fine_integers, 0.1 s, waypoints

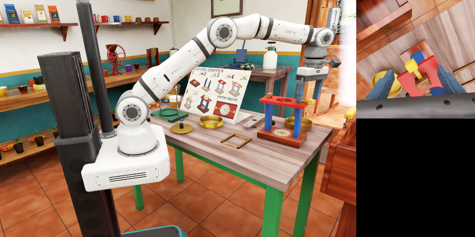R 745 -18 206, -4 -1 -100, -98 -20 5, 78. Base. Camera 127 -784 477, 11 93 -36, 99 -15 -6
74494,-1849,20565,24091,-19591,-439,7778,0,0,0

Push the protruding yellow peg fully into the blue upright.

74165,-1455,20742,16218,-26182,-1426,7778,1,6,6
